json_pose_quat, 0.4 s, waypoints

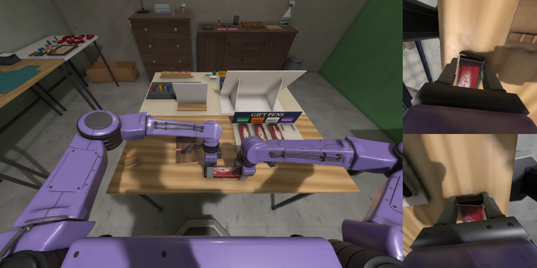R 377 -181 16, 6 0 -100, -100 0 -6, 57. L 383 -38 27, -31 0 -95, 95 -1 -31, 57. Base. Head 0 52. Camera 125 0 612, 62 0 -78, 0 -100 0
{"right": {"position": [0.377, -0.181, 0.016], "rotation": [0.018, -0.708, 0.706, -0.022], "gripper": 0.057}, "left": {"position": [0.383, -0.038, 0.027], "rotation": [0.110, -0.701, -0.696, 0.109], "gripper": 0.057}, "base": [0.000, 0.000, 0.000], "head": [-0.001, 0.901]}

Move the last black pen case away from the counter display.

{"right": {"position": [0.377, -0.181, 0.015], "rotation": [0.021, -0.708, 0.706, -0.025], "gripper": 0.094}, "left": {"position": [0.383, -0.037, 0.026], "rotation": [0.113, -0.698, -0.698, 0.112], "gripper": 0.075}}
